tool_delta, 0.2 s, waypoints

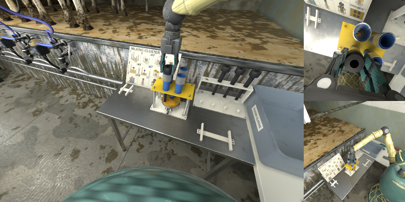R 83 303 529, 0 100 1, 94 0 -35, 45. Camera 624, 0 71 70, 100 0 0

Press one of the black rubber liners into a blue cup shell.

R499500514500500500481
